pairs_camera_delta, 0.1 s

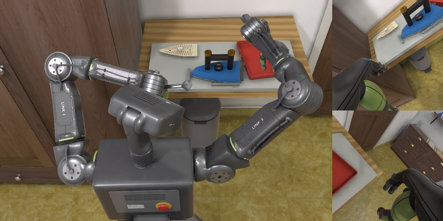R 388 -166 1243, 7 64 77, 97 -23 10, 38, tips 15 20 124, 24 73 125, 6 73 125, -10 40 67, -21 39 60. L -10 -31 1225, 7 64 77, 0 77 -64, 96, tips 15 12 123, 21 -106 124, 4 -106 125, -13 -107 122, -28 -104 102. Base. Camera 1074, -7 -64 -77

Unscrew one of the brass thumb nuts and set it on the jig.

R: position x=+0 y=+0 z=+0 grip=+1 thumb thumb_x=+0 thumb_y=+0 thumb_z=+0 index index_x=+0 index_y=+0 index_z=+0 middle middle_x=+0 middle_y=+0 middle_z=+0 ring ring_x=+0 ring_y=+0 ring_z=+0 little little_x=+0 little_y=+0 little_z=+0 | L: position x=+0 y=+0 z=+0 rotation rx=+0.0 ry=+0.0 rz=+0.0 | base forward=+0 left=+0 turn_left=+0.2
